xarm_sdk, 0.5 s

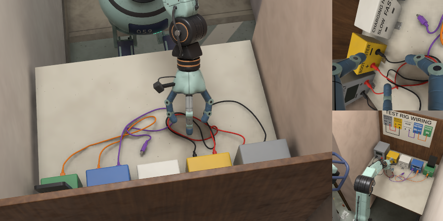R 565 45 104, 66 -8 -75, -74 14 -66, 82, tips 0 -54 147, 40 23 147, -40 23 147. Base. Camera 1126 -98 1328, -44 6 -90, 16 99 -1
arm.set_servo_cartesian([564.5, 45.2, 103.9, -138.5, 2.0, -99.4])
arm.set_gripper_position(489)
arm.move_thumb(0.0, -54.2, 146.5)
arm.move_index(40.1, 23.1, 146.7)
arm.move_middle(-40.0, 22.9, 146.7)
base.move(0.0, 0.0, 0.0)

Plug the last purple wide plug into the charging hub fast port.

arm.set_servo_cartesian([556.3, 12.6, 97.6, -135.9, 3.7, -104.5])
arm.set_gripper_position(241)
arm.move_thumb(0.0, -34.2, 146.6)
arm.move_index(20.1, 11.8, 146.8)
arm.move_middle(-20.0, 11.7, 146.7)
base.move(-0.1, 0.0, 0.0)
